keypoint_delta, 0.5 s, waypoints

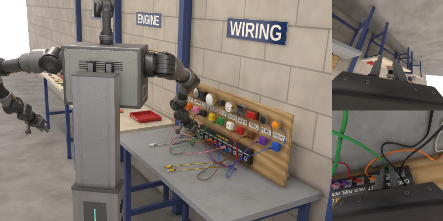R 228 797 2230, 56 76 31, -48 0 88, 11. L -703 727 2089, 27 71 66, -92 0 38, 30. Base. Camera 865, 1 27 96, 100 -3 0

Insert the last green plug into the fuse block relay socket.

R506501501495500510506500490 L500500500 B500500500
